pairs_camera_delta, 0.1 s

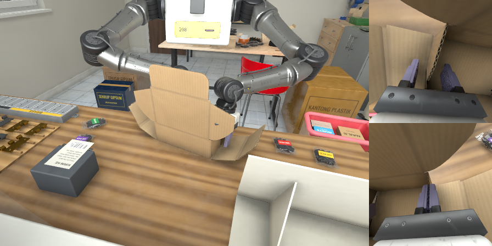R -81 -23 781, -35 88 -32, -91 -23 36, 2. L 117 56 737, -12 94 33, -88 -26 40, 50. Base. Camera 480, 1 -84 -54

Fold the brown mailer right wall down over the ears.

R: position x=+2 y=+1 z=+5 rotation rx=+0.8 ry=-0.2 rz=+0.2 grip=-2 | L: position x=+1 y=+2 z=+5 rotation rx=-0.1 ry=-0.2 rz=+0.3 grip=-40 | base forward=+0 left=+0 turn_left=+0.0
